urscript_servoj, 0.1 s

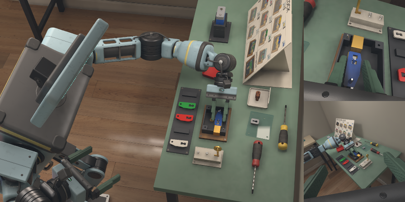R joints 104 63 -5 119 -67 79 9, 403 -263 1255, 54 79 -29, 82 -57 -1, 110. L joints 105 34 -61 57 -66 81 -72, 663 191 873, 1 -76 -65, -100 -2 0, 31. Torso joints 324. Base. Camera 765 -792 2355, -20 55 -81, 97 22 -9
servoj([1.8188, 1.1010, -0.0885, 2.0741, -1.1655, 1.3803, 0.1623]) # right
rq_move(0) # right
servoj([1.8281, 0.5909, -1.0599, 0.9872, -1.1467, 1.4100, -1.2651]) # left
rq_move(182) # left
set_torso([0.324])
set_base([0.000, 0.000, 0.0000])

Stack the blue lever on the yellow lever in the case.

servoj([1.8441, 0.5938, -1.0571, 0.9941, -1.1446, 1.4210, -1.2491]) # left
